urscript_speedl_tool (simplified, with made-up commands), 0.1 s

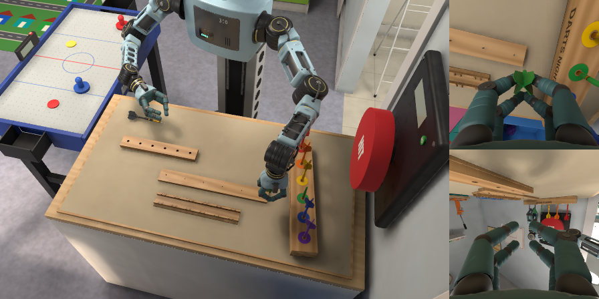R -238 1021 908, 65 19 -74, 75 0 66, 15, tips 18 -16 131, 19 16 131, -19 16 131, -19 -16 131. L 149 1040 572, 0 100 0, 100 0 -2, 0, tips 18 8 129, 19 -8 130, -19 -5 130, -19 4 129. Base. Camera 1142, 0 81 58, 100 0 0

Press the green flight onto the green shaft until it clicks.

right: speedl(in_tool([0.000, 0.000, 0.000, 0.00, 0.00, 0.00]), a=5)
right: rq_move(220)
right: set_thumb([0.000, 0.000, 0.000])
right: set_index([0.000, 0.000, 0.000])
right: set_middle([0.000, 0.000, 0.000])
right: set_ring([0.000, 0.000, 0.000])
left: speedl(in_tool([-0.040, 0.070, -0.055, -0.03, -0.01, -1.95]), a=5)
left: rq_move(255)
left: set_thumb([0.000, 0.000, 0.000])
left: set_index([0.000, 0.000, 0.000])
left: set_middle([0.000, 0.000, 0.000])
left: set_ring([0.000, 0.000, 0.000])
set_base([0.000, 0.000, 0.00])
